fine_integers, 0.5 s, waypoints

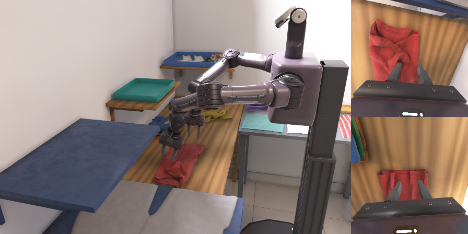R 532 -136 861, 4 0 -100, -100 0 -4, 44. L 593 156 872, 25 0 -97, 97 0 25, 44. Base. Camera 161 1365 1624, 28 -88 -39, -96 -29 -3
53181,-13636,86076,-21940,22021,-464,4414,59284,15555,87250,20876,20884,2578,4442,0,0,0

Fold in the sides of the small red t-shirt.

48920,-11700,86943,-21906,22267,-267,4414,52092,16646,88290,21681,21680,1041,4441,-18,21,3
